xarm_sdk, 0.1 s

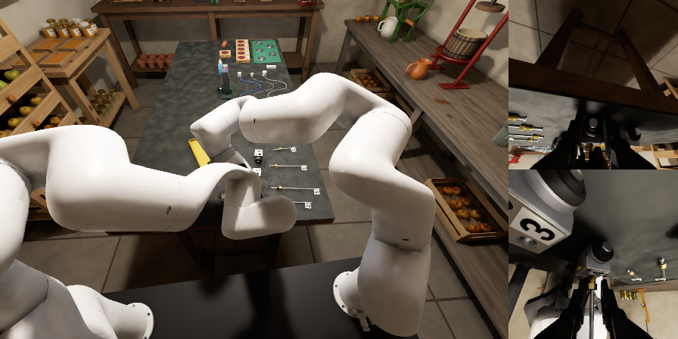R 346 -47 66, -47 -44 -76, 69 -72 -1, 20. L 306 -53 30, 48 13 -87, -26 96 0, 26. Camera -26 -10 661, 63 -8 -77, -13 -99 0
right.set_servo_cartesian([345.8, -46.9, 66.5, -179.4, 40.1, 44.2])
right.set_gripper_position(194)
left.set_servo_cartesian([305.6, -53.1, 29.6, 179.8, 30.1, -164.7])
left.set_gripper_position(253)

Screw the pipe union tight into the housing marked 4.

right.set_servo_cartesian([344.5, -43.0, 67.2, -180.0, 42.1, 67.8])
left.set_servo_cartesian([305.7, -52.9, 29.3, 179.9, 30.0, -164.7])
left.set_gripper_position(0)
